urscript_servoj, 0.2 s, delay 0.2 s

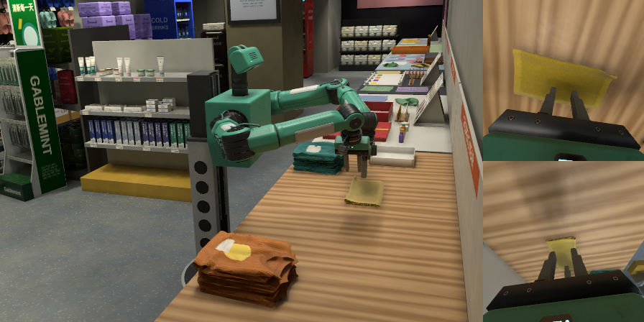R joints 107 65 -95 93 -65 88 -60, 590 -376 180, 2 35 -94, -100 1 -2, 30. L joints 103 -6 -105 67 -71 80 -108, 608 -150 84, 0 -1 -100, -4 100 -1, 30. Torso joints 503. Base. Camera 765 -2019 727, -32 90 -30, 95 32 -5
servoj([1.8606, 1.1325, -1.6613, 1.6249, -1.1399, 1.5350, -1.0470]) # right
rq_move(185) # right
servoj([1.8045, -0.1022, -1.8358, 1.1660, -1.2379, 1.3960, -1.8898]) # left
rq_move(186) # left
set_torso([0.503])
set_base([0.000, 0.000, 0.0000])

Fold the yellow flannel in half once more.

servoj([1.8617, 1.1161, -1.6582, 1.5901, -1.1282, 1.5583, -1.0579]) # right
servoj([1.7929, -0.1269, -1.8377, 1.1288, -1.2442, 1.4085, -1.9475]) # left
set_base([0.000, 0.000, 0.0003])
